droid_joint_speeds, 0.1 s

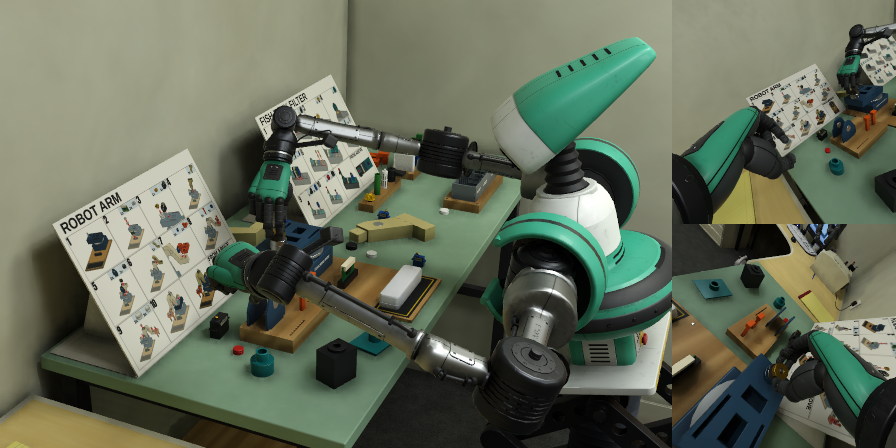R joints 107 3 -71 29 110 -91 -73, 647 -3 132, 0 0 -100, -20 98 0, 20, tips 16 29 124, 24 65 125, 6 64 125, -10 40 64, -21 39 58. L joints 111 103 -78 103 134 -56 -24, 491 410 235, 26 -46 -85, -86 30 -42, 9, tips 15 -30 124, 15 -64 125, 6 -43 74, -9 -40 66, -21 -39 60. Torso joints 145. Base. Camera -121 1502 910, 36 -84 -41, -92 -40 2

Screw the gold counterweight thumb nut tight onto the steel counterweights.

[-0.14, 0.63, -0.11, 1.21, -0.12, 0.70, 1.26, 0.95, 0.000, 0.000, 0.000, 0.000, 0.000, 0.000, 0.000, 0.000, 0.000, 0.000, 0.004, -0.018, -0.002, 0.003, -0.017, 0.00, 0.00, 0.00, 0.00, 0.00, 0.00, 0.00, 0.90, 0.000, 0.000, 0.000, 0.000, 0.000, 0.000, 0.000, 0.000, 0.000, 0.000, 0.000, 0.000, 0.000, 0.000, 0.000, 0.000, 0.000, 0.000, 0.00]
